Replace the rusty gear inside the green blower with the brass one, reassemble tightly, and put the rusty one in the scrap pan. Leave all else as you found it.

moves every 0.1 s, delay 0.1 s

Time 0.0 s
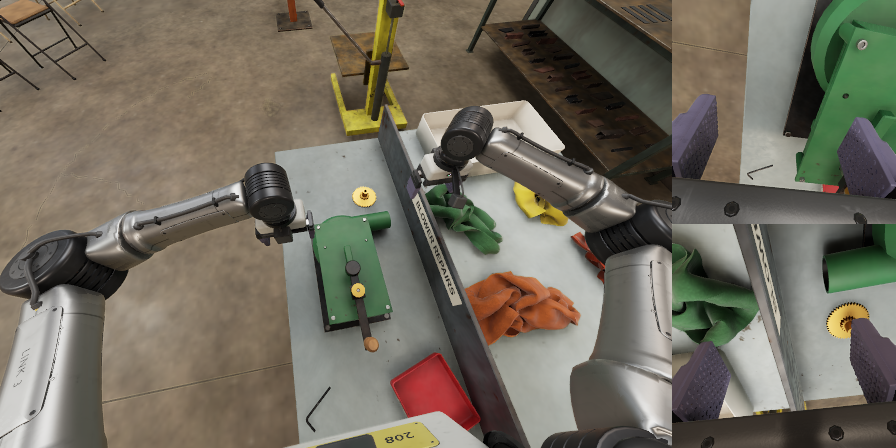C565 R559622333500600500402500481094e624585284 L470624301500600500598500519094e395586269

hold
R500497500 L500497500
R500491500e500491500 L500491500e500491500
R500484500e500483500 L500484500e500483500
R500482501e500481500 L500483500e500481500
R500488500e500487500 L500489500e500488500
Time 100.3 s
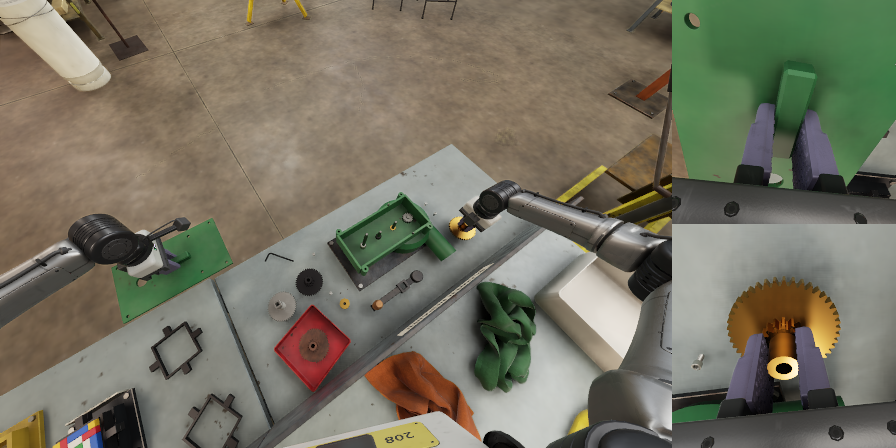C565 R610674332501600500556499417020e637587268 L392642286500600500555500416017e356574216

R498457501e509482492
R492460500e507483494
R483463499e504487497
R469466498e500492502
R457468497e496493508
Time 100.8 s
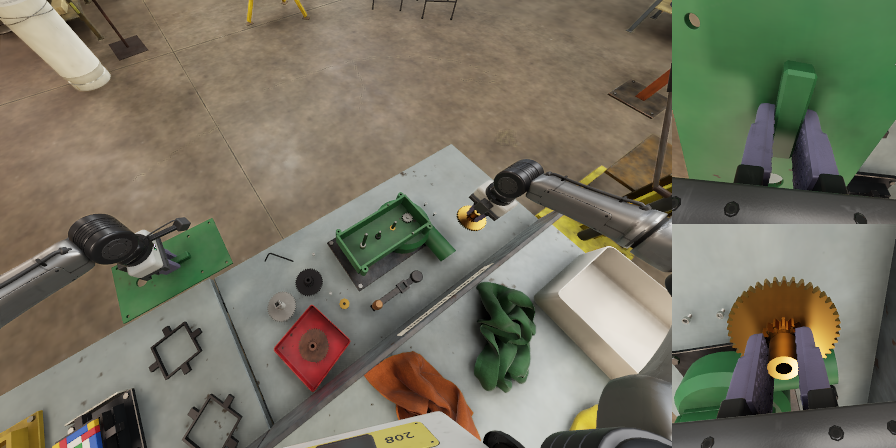C565 R606653332501600500555499417020e641579265 L392642286500600500555500416017e356574216

R450470497
R449472496
R448477496
R446482495500500501500
R444487495
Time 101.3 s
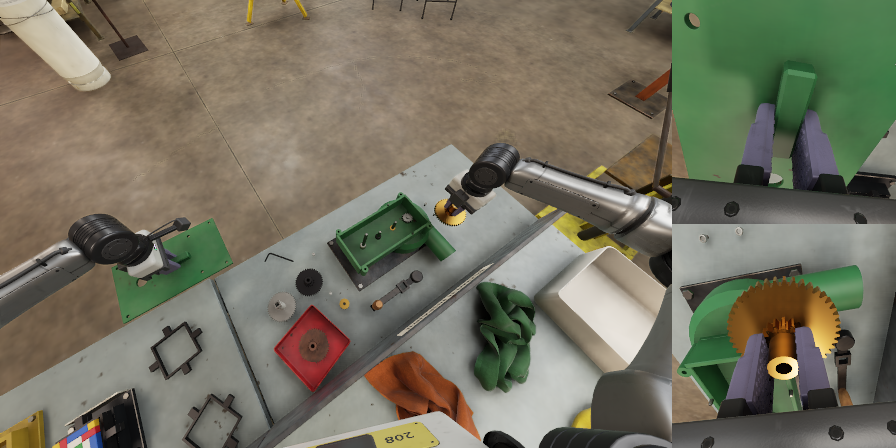C565 R580640329501600500555499417020e637577271 L392642286500600500555500416017e356574216

R443491495e474503529
R443495496e470502531
R444498496e468504530
R454505496e471508524
R466512497e477510517
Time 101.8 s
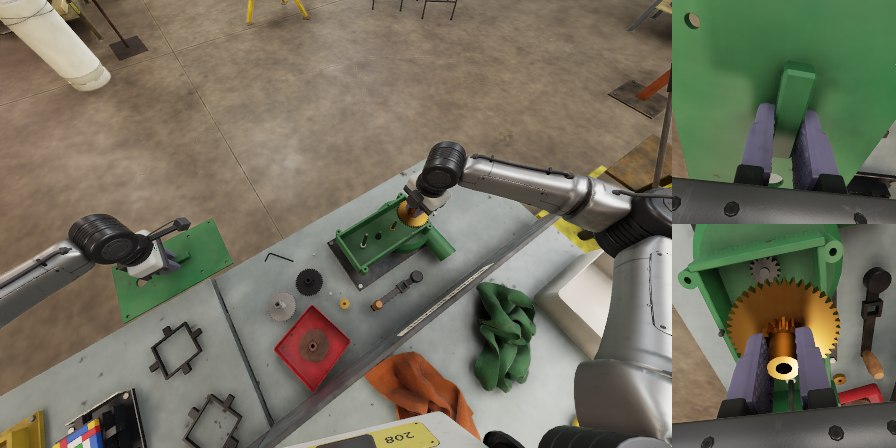C565 R551637326500600500555500417020e623579286 L392642286500600500555500416017e356574216

R482517498e486510509
R494517500e494508503
R500510501
hold
R500498501
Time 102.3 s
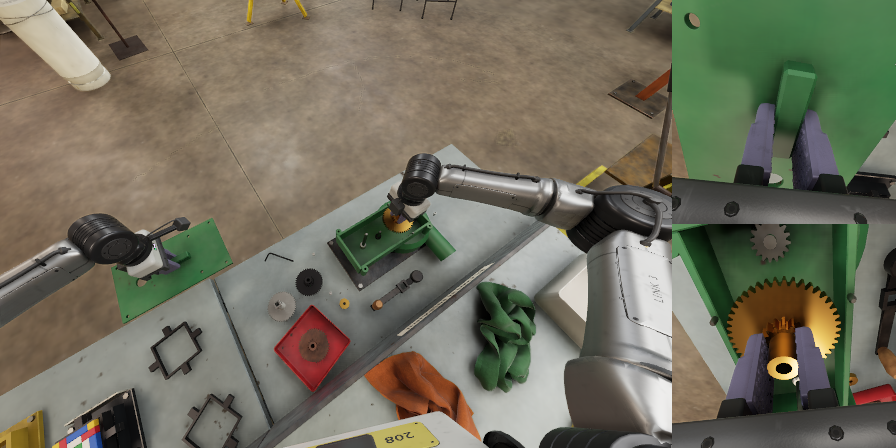C565 R544645325500600500555500417020e616583290 L392642286500600500555500416017e356574216

hold
hold
R500501501
R500505501
R499511501
R499515501
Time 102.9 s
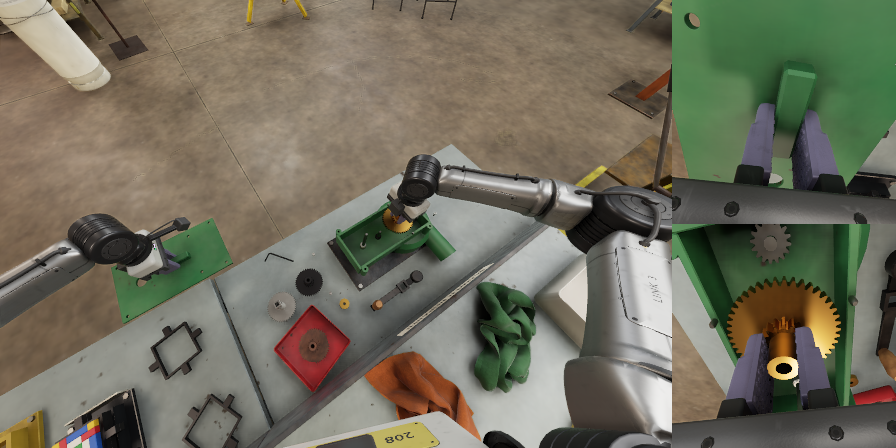C565 R544646325500600500555500417020e616584290 L392642286500600500555500416017e356574216

R500519500
R500521500
R500519501
R500515501
R500508501
